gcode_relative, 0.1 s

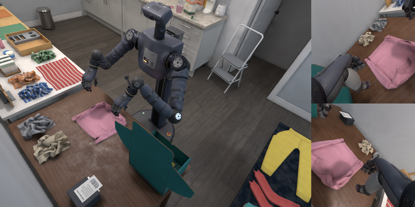R 492 -165 180, 0 0 -100, 94 35 0, 47, tips 15 16 125, 21 78 125, 4 78 125, -12 78 122, -28 80 109. L 487 127 188, 1 -1 -100, -97 24 -1, 47, tips 15 -16 125, 21 -78 125, 4 -77 125, -13 -78 121, -27 -80 109. Base. Camera 959 757 1057, -56 -43 -71, -69 72 11

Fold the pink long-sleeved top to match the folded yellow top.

T1 G91 G1 X-2.7 Y7.2 Z-7.4 A0.0 B0.0 C3.9 S47.2
T2 G91 G1 X0.0 Y0.0 Z0.0 A0.0 B0.0 C0.0 S47.2
